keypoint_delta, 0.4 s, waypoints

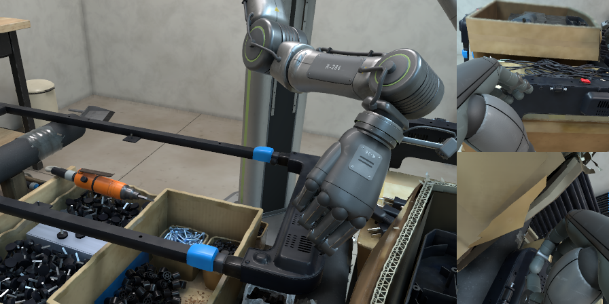R 145 373 462, -32 92 24, -40 10 -91, 0, tips 21 45 128, 22 64 130, 8 52 84, -12 48 75, -26 47 68. L 686 289 748, -65 76 -1, 10 10 99, 114, tips 18 13 147, 25 -124 148, 5 -124 149, -15 -125 145, -33 -123 122. Camera 596, 2 46 89, 100 -4 0

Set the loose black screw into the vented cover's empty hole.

R501512495495498499495498499t500501499i500498499m500500500r500500500l501500501 L500500500
